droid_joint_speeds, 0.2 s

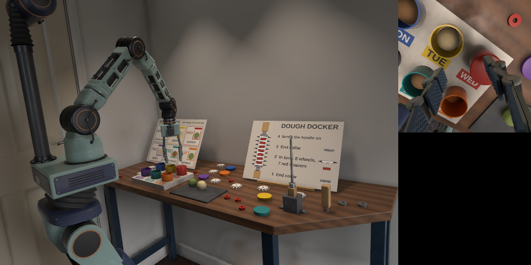R joints -6 39 13 103 -13 38 -32, 510 134 111, 1 0 -100, 85 -53 1, 60. Torso joints 392. Base. Camera -298 -1020 472, 65 74 -17, 74 -66 -8

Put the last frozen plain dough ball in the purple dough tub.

[0.45, -0.15, -0.04, 0.32, 0.03, -0.19, -0.28, 0.60, 0.000, 0.000, 0.000, 0.00]
